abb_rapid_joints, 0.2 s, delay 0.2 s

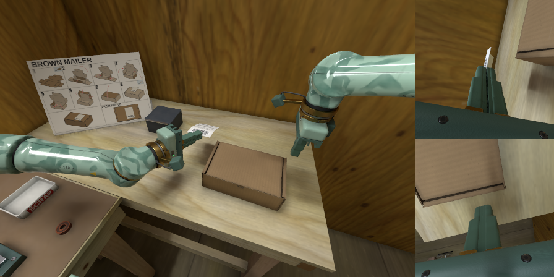R joints 123 23 -121 89 139 -85 -4, 523 -123 144, 1 -1 -100, 100 -8 1, 0. L joints 81 65 -103 132 -18 -47 31, 511 158 145, 86 -50 -14, -16 0 -99, 0. Torso joints 317. Base. Head 16 42. Camera 154 23 479, 71 20 -68, 28 -96 0
T_ROB_R: MoveAbsJ [123.2,22.6,-120.6,89.3,138.7,-85.0,-4.5], vmax, fine, tool0;
T_ROB_R: g_MoveTo 0.0;
T_ROB_L: MoveAbsJ [80.6,64.9,-102.6,131.6,-18.3,-47.3,31.2], vmax, fine, tool0;
T_ROB_L: g_MoveTo 0.2;
Set_torso [317.5];
Set_base [0.0,0.0,0.0];
Set_head [16.1,42.4];

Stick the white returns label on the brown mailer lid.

T_ROB_R: MoveAbsJ [123.2,22.6,-120.5,89.3,138.7,-85.0,-4.5], vmax, fine, tool0;
T_ROB_R: g_MoveTo 0.2;
T_ROB_L: MoveAbsJ [76.4,45.8,-101.2,133.9,-4.6,-71.4,28.9], vmax, fine, tool0;
T_ROB_L: g_MoveTo 0.1;
Set_base [0.0,-0.1,0.0];
